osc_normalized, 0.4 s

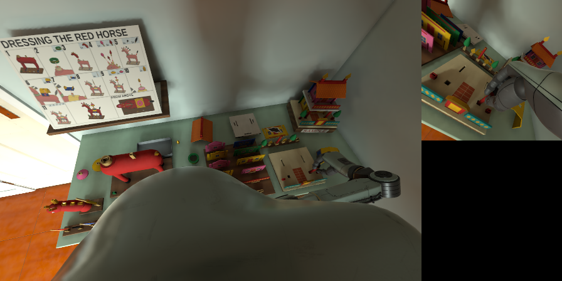R 174 -611 91, 7 -3 -100, 99 -13 8, 2, tips 20 44 148, 31 63 150, 8 67 150, -14 51 67. Base. Head -19 60. Camera 92 -22 840, 47 -16 -87, -33 -95 0

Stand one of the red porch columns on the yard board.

[-0.001, -0.001, 0.002, 0.000, 0.000, 0.000, 0.78, 0.000, -0.041, 0.001, 0.005, 0.051, 0.002, 0.000, 0.044, 0.002, 0.000, 0.002, 0.009, 0.000, 0.000, 0.000, 0.000, 0.000]
